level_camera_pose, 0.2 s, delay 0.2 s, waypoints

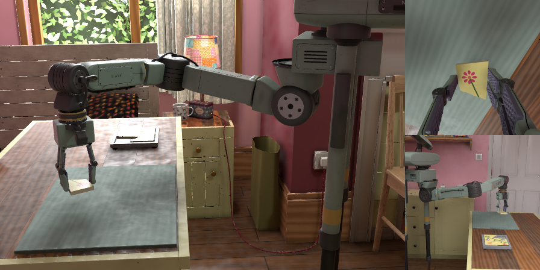R -305 443 1063, -1 100 1, -89 0 -46, 53. Base. Camera 1279, 0 30 95, 100 1 0
R424611516499600501411500454053 B500500500

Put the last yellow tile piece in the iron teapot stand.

R425611532500600502401501483046
